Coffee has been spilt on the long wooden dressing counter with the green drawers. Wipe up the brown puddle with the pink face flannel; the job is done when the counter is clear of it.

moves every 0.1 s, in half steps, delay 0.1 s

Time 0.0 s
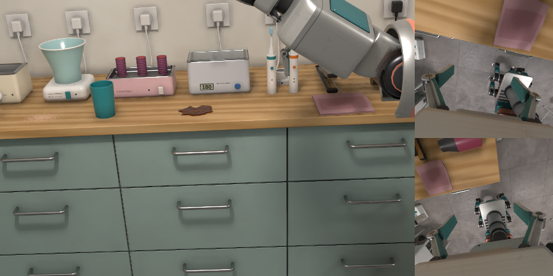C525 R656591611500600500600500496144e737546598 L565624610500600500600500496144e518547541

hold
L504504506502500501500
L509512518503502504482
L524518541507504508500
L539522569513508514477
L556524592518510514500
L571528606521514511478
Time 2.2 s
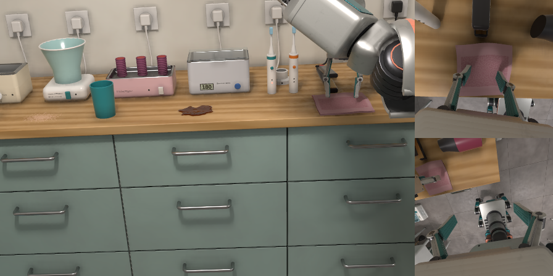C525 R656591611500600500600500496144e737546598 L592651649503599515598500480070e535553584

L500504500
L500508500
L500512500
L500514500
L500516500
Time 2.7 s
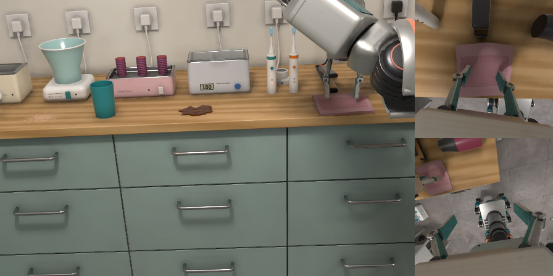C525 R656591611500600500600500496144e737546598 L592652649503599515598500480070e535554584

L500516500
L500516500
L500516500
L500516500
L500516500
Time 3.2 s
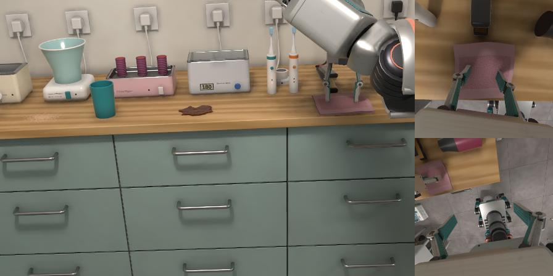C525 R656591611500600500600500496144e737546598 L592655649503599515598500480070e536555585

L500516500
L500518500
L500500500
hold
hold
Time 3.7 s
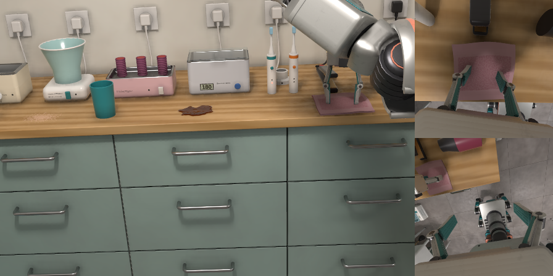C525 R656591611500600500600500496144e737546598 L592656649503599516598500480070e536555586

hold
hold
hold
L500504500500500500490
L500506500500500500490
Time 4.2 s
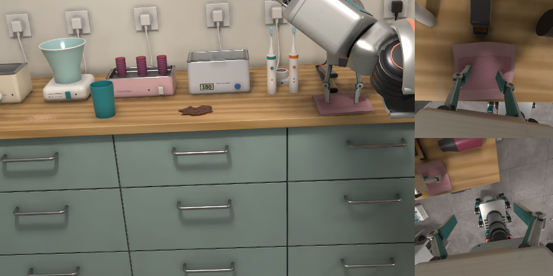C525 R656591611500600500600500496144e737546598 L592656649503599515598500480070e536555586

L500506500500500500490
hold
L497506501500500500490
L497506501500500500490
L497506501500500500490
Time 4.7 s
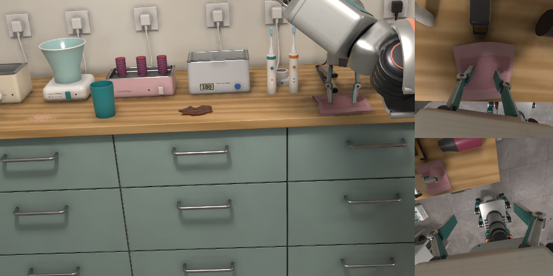C525 R656591611500600500600500496144e737546598 L593656649503599516598500480051e536555586

L498506499500500500490
L498506499500500500490
L498506499500500500490
L498506499500500500490
L498506499500500500490
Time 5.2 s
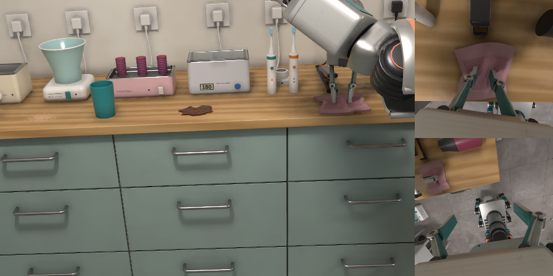C525 R656591611500600500600500496144e737546598 L592656649503599516598500480032e536555585

L500506500500500500490
L500506500500500500490
L500506500500500500493
L500504500500500500493
L498504499498500499495
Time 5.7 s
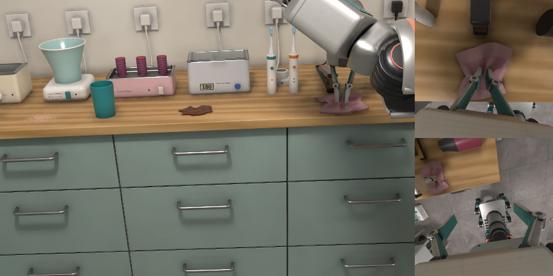C525 R656591611500600500600500496144e737546598 L592656649503599516598500479010e536555585

L498502499498498499495
L493492501498498499495
L485476499499498497500
L466448500500496496500
L443424502502494492500
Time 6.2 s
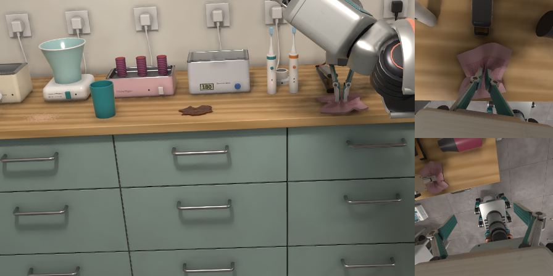C525 R656591611500600500600500496144e737546598 L592655649504599515598499480008e535555584

L416414502503490490500e433508425
L394418501502488492500e427520420
L373440502501488494500
L360460505503486495500
L352478503502484496500
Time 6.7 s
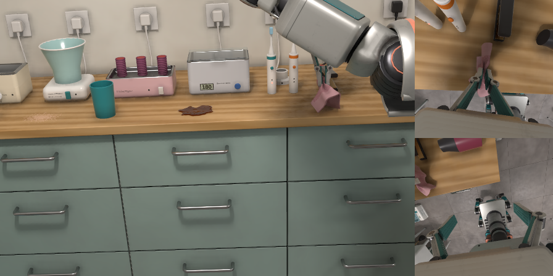C525 R656591611500600500600500496144e737546598 L576640649508598518599494486008e523557570

L350490504503482499500
L348496503504480502500e451552439
L347500504504480505500e456558446
L345500504504478506500
L343504503504476506500
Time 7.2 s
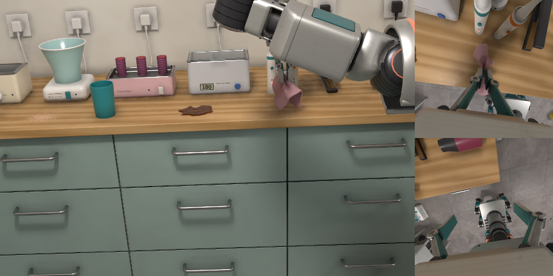C525 R656591611500600500600500496144e737546598 L544637649507597522600493498008e510569554

L345510504504474506500
L347524504503474508500
L359544504504474509500
L372564504503474511500
L397574503503476508500
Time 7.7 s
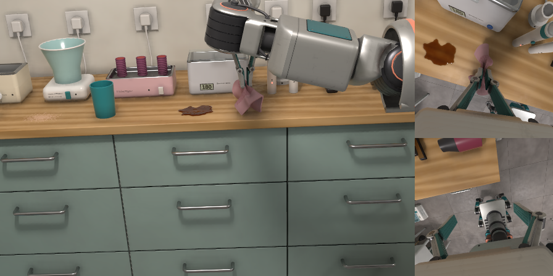C525 R656591611500600500600500496144e737546598 L515641649500597524599496514007e506578549

L420576502503480508500
L445566501504484506500
L466550500502488505500e495526497
L482532500e496520498
Le498510499
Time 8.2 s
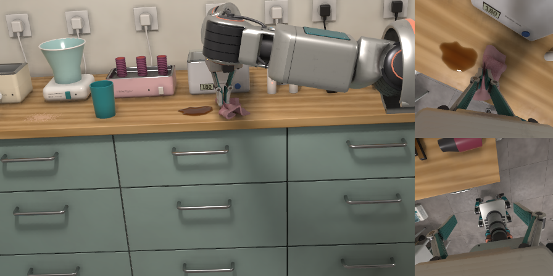C525 R656591611500600500600500496144e737546598 L502653649494597525597499525007e505582548

hold
hold
hold
hold
L496508498
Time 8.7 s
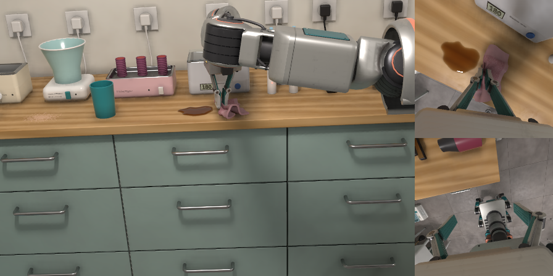C525 R656591611500600500600500496144e737546598 L501654649493596525596500526007e505583548

L487508500
L470506502
L448506505
L428506508
L415506508
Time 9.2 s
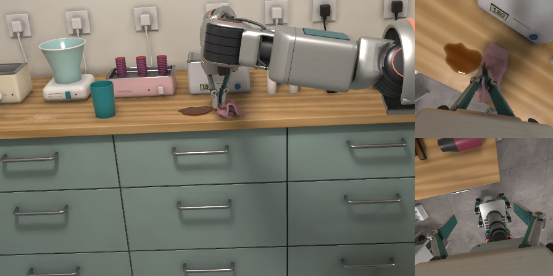C525 R656591611500600500600500496144e737546598 L498654649493597525596500527008e505583549

L410506510
L408506509
L405506510
L403506509
L403506509
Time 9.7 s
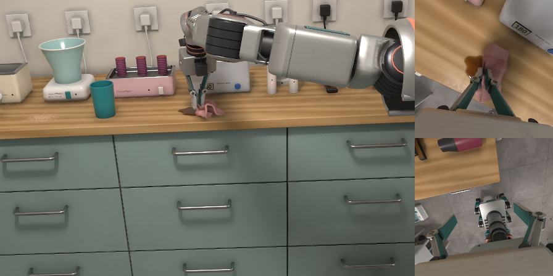C525 R656591611500600500600500496144e737546598 L482654650494597525596499526008e506581553

L403506509
L406506508
L414506501
L432506492
L466506483
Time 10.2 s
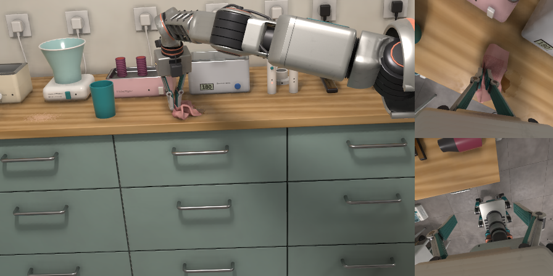C525 R656591611500600500600500496144e737546598 L464654651494597525596499526008e510581562

L501508476
L539508477
L566508482
L584506489500500500500
L591506493
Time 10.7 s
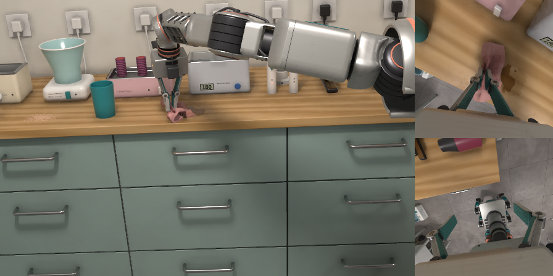C525 R656591611500600500600500496144e737546598 L464654648493596525596500527007e508582557

L597506496
L597506496
L597506496
L597506496
L596506498
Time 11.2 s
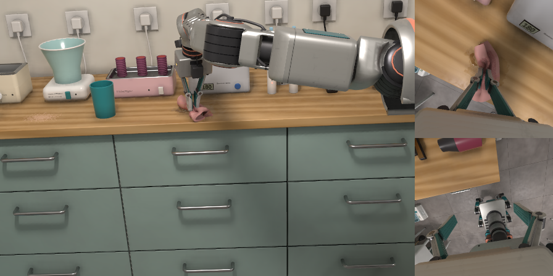C525 R656591611500600500600500496144e737546598 L482655647492596526596501527007e505584548

L595506499
L588506512
L577506526
L551506544
L522508558
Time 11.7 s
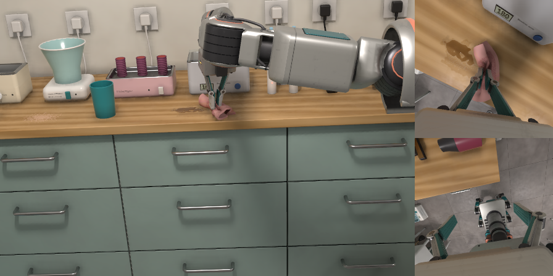C525 R656591611500600500600500496144e737545598 L498655649492596526596501527007e505582548

L484506557
L455506549
L432504532
L416506520
L409506511
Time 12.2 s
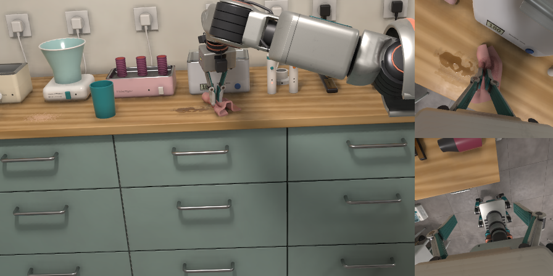C525 R656591611500600500600500496144e737545598 L496655658493597525596500527007e510575559

L404506507
L404506507
L403506504
L403508504
L404508502
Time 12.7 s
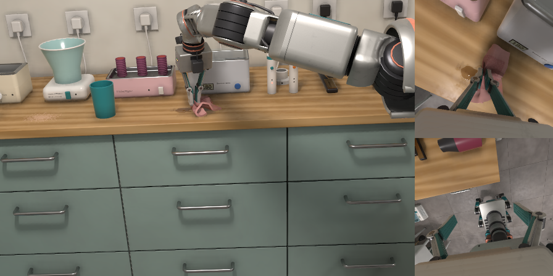C525 R656591611500600500600500496144e737546598 L479655659494597525596499527007e511578565

L405508501
L409508494
L422506473
L438508450
L458506429
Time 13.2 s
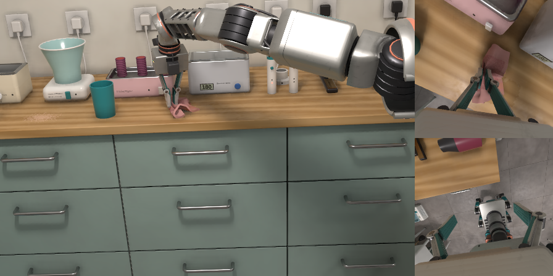C525 R656591611500600500600500496144e737546598 L462655658494597525596499527007e515583573

L478508417
L503508416
L527508426
L554508447
L576508467
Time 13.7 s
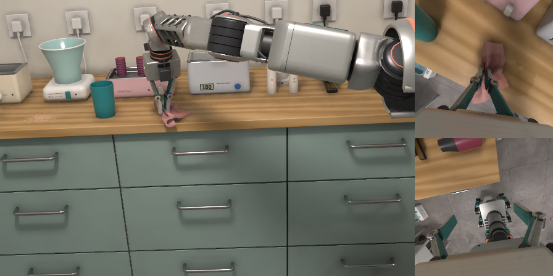C525 R656591611500600500600500496144e737546598 L459655643493596526596500527007e505585551

L588508482
L595508490
L596508493
L597508496
L597508496
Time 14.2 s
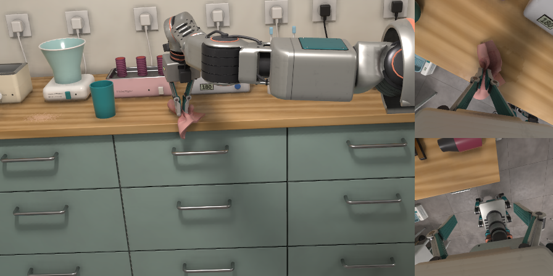C525 R656591611500600500600500496144e737546598 L473655640492596526596501527007e503592542

L597506496
L597508500
L595506508
L592506523
L588506534
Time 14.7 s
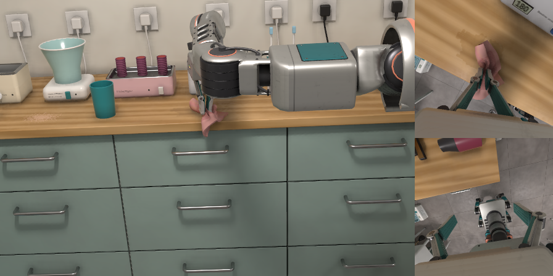C525 R656591611500600500600500496144e737546598 L491655640492596526596501527007e502596539

L585506539
L586506538
L590506531
L589506519
L581506508
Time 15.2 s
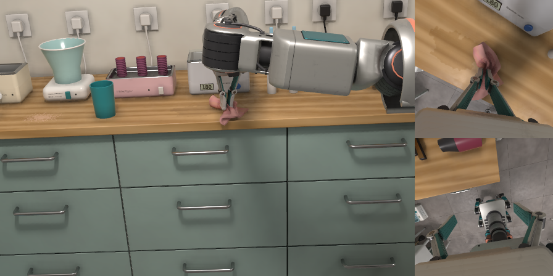C525 R656591611500600500600500496144e737545598 L507655647492596525596501527007e504584547

L564506502
L543506500
hold
hold
hold
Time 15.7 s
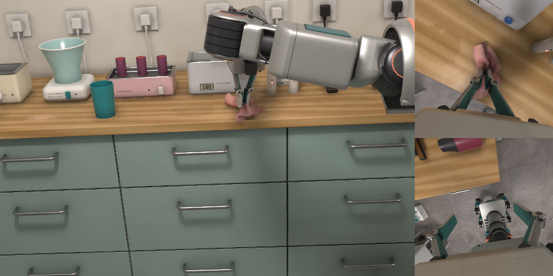C525 R656591611500600500600500496144e737545598 L518655648492596526596501527007e506579550

hold
hold
L510492498
L519476498498504499500
L537450499497506501500
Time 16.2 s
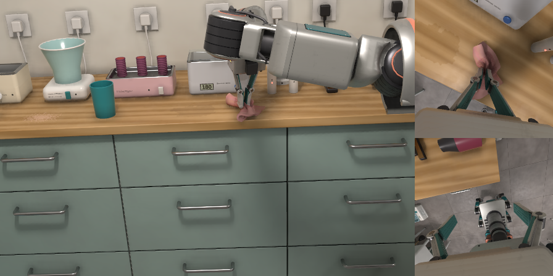C525 R656591611500600500600500496144e737546598 L518655648493596526596500527007e506579550

L557424498497510501500e512462511
L584414498497512501500
L607418497497516501500
L627438498497516501500
L639458497497518501500
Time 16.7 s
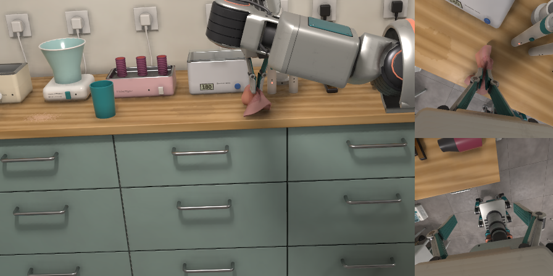C525 R656591611500600500600500496144e737546598 L530642648494597525598501521007e509572552

L646476496496518498500e545434548
L649490495496520498500e550442555
L650498496496520498500e555446560
L650502496496520498500e561450565
L650512496496520495500e565456570
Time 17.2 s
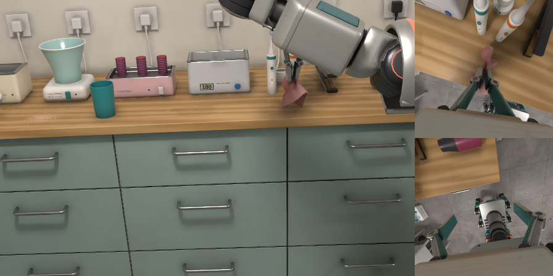C525 R656591611500600500600500496144e737546598 L561637649496597523600502508007e520556565

L649526495496520495500e568466573
L637548496496520495500e566482577
L623566498495518497500e562496577
L598576498495516497500
L573578497495514497500
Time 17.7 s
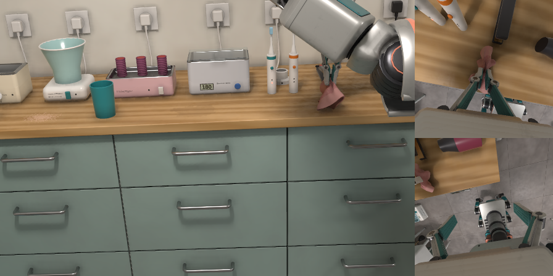C525 R656591611500600500600500496144e737546598 L585642649500598521600501497007e531551577

L548566498497512496500
L530550498497508496500
L516530499
hold
hold
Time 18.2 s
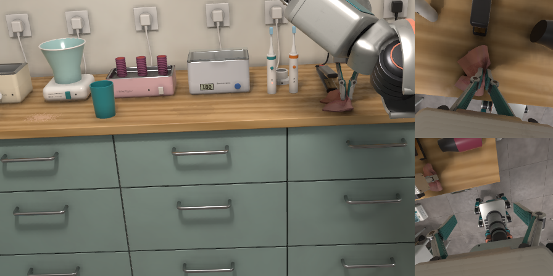C525 R656591611500600500600500496144e737546598 L596654648502598518599500490007e537554586

hold
L500504500500502500500
hold
L500504500500502500540
L500502500500500500540
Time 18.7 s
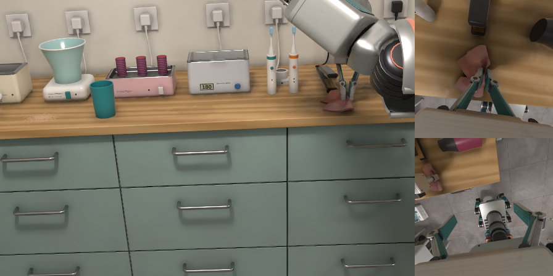C525 R656591611500600500600500496144e737546598 L596654649502598518599500489007e537554586

L498500499500500500540
L498496499500500500540
L498496499500500500522
L498488499
L498476499
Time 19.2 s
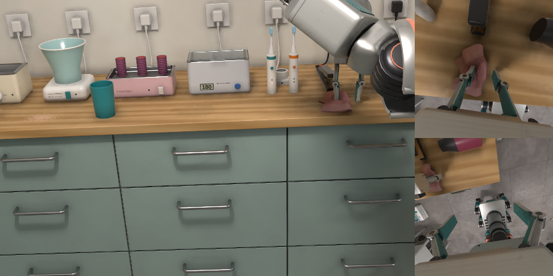C525 R656591611500600500600500496144e737546598 L596654648502598518599500489048e537554586

L500450496503500499500
L500428491505500498500e486474466
L501412485505500498500e482470457
L499406479505500498500
L498412477504500500500
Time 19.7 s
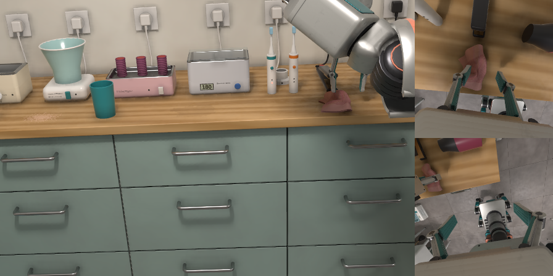C525 R656591611500600500600500496144e737546598 L596645647503598520599499489070e535550582

L499424475504502500500
L499442479
L499460484
hold
L500490496500500500500
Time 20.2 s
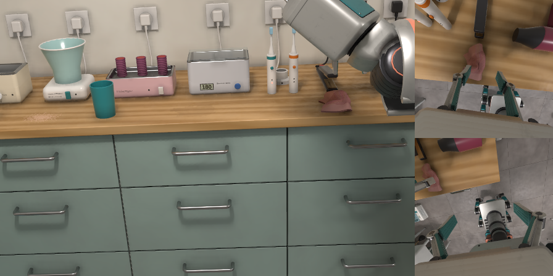C525 R656591611500600500600500496144e737546598 L596630643504597523599499488070e533545573

hold
hold
hold
hold
hold
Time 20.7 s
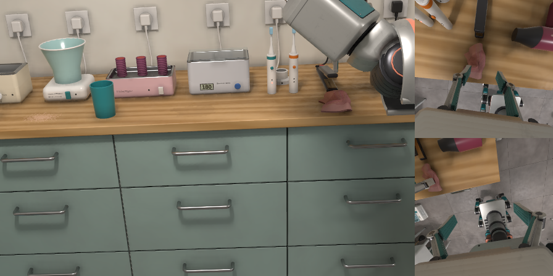C525 R656591611500600500600500496144e737546598 L596629642504597523599499488070e533544573

hold
hold
hold
hold
hold
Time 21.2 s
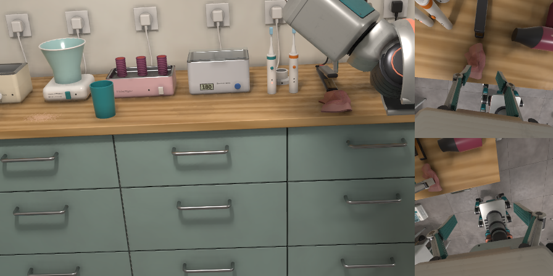C525 R656591611500600500600500496144e737546598 L596629642504597523599499488070e533544573

hold
hold
hold
hold
hold
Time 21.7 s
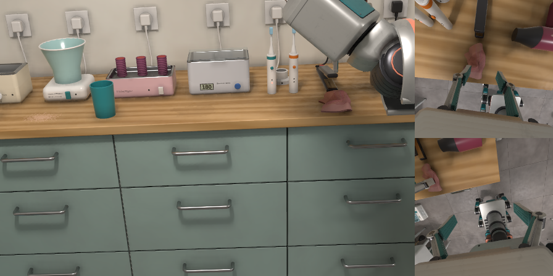C525 R656591611500600500600500496144e737546598 L596629642504597523599499488070e533544573

hold
hold
hold
hold
hold
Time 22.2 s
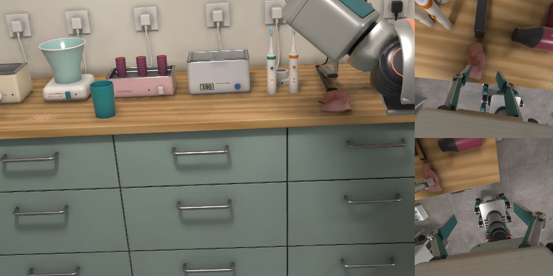C525 R656591611500600500600500496144e737546598 L596629642504597523599499488070e533544573

done
